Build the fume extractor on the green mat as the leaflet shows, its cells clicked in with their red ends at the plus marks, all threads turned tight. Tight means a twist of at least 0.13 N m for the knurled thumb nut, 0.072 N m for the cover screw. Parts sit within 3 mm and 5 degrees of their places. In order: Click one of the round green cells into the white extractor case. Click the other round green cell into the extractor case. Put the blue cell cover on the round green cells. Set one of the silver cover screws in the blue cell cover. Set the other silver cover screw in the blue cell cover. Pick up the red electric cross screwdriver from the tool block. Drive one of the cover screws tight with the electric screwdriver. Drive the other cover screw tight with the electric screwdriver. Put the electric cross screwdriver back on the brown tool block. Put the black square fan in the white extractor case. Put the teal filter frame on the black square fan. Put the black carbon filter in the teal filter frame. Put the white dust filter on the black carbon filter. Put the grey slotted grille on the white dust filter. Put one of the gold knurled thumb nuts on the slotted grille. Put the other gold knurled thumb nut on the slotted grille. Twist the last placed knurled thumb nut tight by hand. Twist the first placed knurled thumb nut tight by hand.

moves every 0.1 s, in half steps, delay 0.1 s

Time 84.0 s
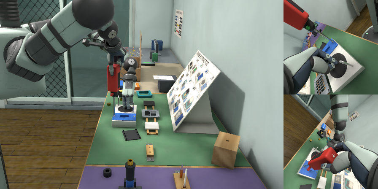C521 R475568478499600501526499597035t514514604i520562605m504561605r492536546e474505387 L486616499501600500500500600000t511462600i521462604m503458604r491465550e430528540

R500516498
hold
hold
R498516498
hold
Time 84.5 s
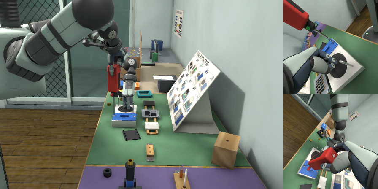C521 R475568478499600501526499597035t514514604i519562605m504561605r492536546e474506387 L486616499501600500500500600000t511462600i521462604m503458604r491465550e430528540

Rt504544481i498476492
hold
hold
hold
hold
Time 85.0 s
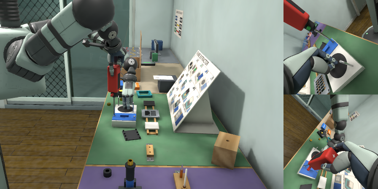C521 R475568478499600501526499597035t513514604i520562605m504562605r492536546e474506387 L486616499501600500500500600000t511462600i521462604m503458604r491465550e430528540

hold
R498514498
hold
R498514500 Li502496501
R498514500
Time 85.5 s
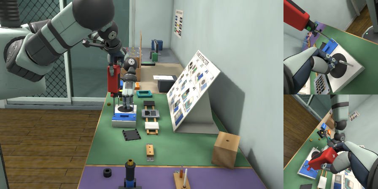C521 R475568478499600501526499597035t513514604i520562605m504562605r492536546e474506387 L486616499501600500500500600000t511462600i521462604m503458604r491465550e430528540

hold
hold
hold
hold
Rt518543482m499475490
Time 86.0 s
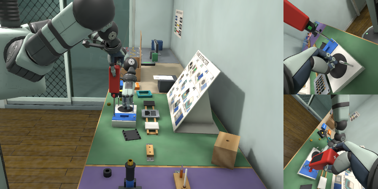C521 R475569478499600501524499597033t499515603i521558605m505564605r492536546e474506387 L486616498501600500500500600000t511462600i521462604m503458604r491465550e430528540

Rt523543482i496481493
Rt526544482
R502510498496506500500t527544481
Rt528545480 Li501497501
hold
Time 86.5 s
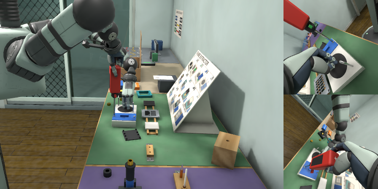C521 R474569478499600502523498597033t497515602i519557604m506563605r492536547e474506386 L486616498501600500500500600000t511462600i521461604m503458604r491465550e430528540

hold
hold
hold
R504506500496472500500e512520499
R504504498496436500500
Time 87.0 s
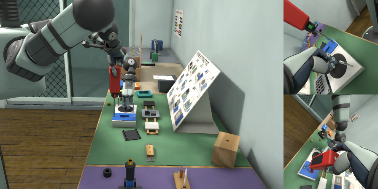C521 R475569479499600501515499599034t501514603i519558605m505563605r492536546e475508386 L485616499501600500500500600000t511462600i521461604m503458604r491465550e430528540

R508502485506418501500 Li501498501
R514500478513422505500t520546479i498478492
R518498496503450510500
R517496524487482510500t509545479m501480491
R501494540480500500500
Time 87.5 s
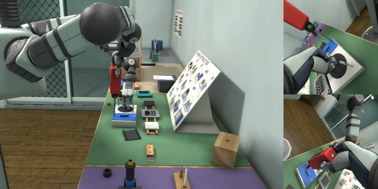C521 R478569478492600500462497592034t522513604i517561605m504559604r492536546e478511389 L485616498501600500500500600000t511462600i521462604m503458604r491465550e430528540

R480494539483504490500t503545480
R464492516494502481500
R459492493504502479500t501545481
R474494471515502488500
R496494462522502499500t499544481
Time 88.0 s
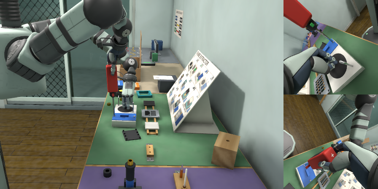C521 R472568479505600498463504593033t526514604i516562605m504558604r492536546e476507390 L485616498501600499500501600000t511462600i521461604m503458604r491465550e430528540

R521498469518502512500 Li501498501
R533500486508500517500t492543481m500483492
R520498512493500511500
R497492529486500500500t491543481 Lt499500500
R489484525487500495500t491543481
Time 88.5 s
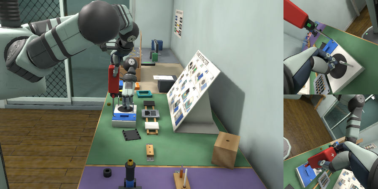C521 R476567478497600501464498593033t524515604i516562605m503558604r492536546e477510387 L485616498500600500500500600000t511462600i521462604m503458604r491465550e430528540

R493480511
R498484500t492543481i501475492
hold
Li501498501
Rm501478491
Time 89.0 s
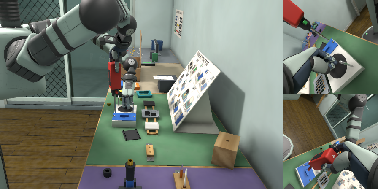C521 R475565478498600499464500593035t508514604i518562605m504563605r492536546e476508389 L485616498501600500500500600000t511462601i520462604m503458604r491465550e430528540

R498498502
Rt508543482i499477492m500476490
R515496492500510500500 L493506507t499505501i502494502m499494503r500500501
R543494475500530500500t512543482e494520468 L493482507t498521504i505479504m499478506r500501503
R574492457502552500500 L496454515500490502500t498542503i503459503m499459505r500501504
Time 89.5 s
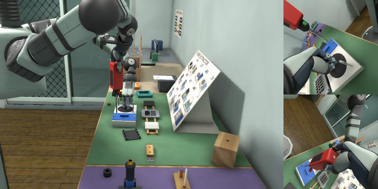C521 R480565477498600499473500596034t505514604i520560605m508563605r492536546e476510386 L485615499500600500500500600003t510468602i523455606m502451607r491465552e430527540

R594488441502568500500 L499428528500476500500t500545499i499457498m500459500r500501504
R605484431500578500500 L498424551500458500500t502531497i497470496m502472496
R611486431498582498500t511544481 L500436572500444500500i497486496e447464563
R613488434498582498500 L504452586498436500500i498495499m502496498e445476563
R615488434500582500500 L507464590498434500500t501501500
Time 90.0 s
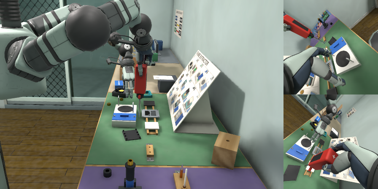C521 R508562459498600501540500592035t509514604i520561605m508562605r492536546e471515375 L486598514499600500461500592081t511511602i521412604m504409607r491466555e418516553

R617488432500582500500t510544481 L505474576500440500500m501500499
R617486430500584498500 L505482556500454498500
R614486428498584498500 L502490534500472498500t501499501
R613486430498582498500e521476546 L498496516i499500500m501501499
R615486434500582498500
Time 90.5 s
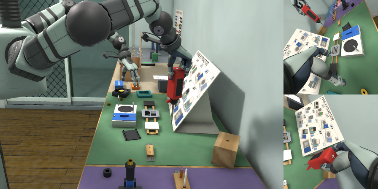C521 R539559441499600502592500540035t514513605i519561605m507561605r492536546e473512380 L488594527500600499432501573081t512511603i521411604m505410605r491466555e410513559

R615488434500582498500 L498500500500500500500
R609486437498578498500
R596488444498570500500
R585488452500564498500e537492623 L494498501
R570488460500552498500e533508623
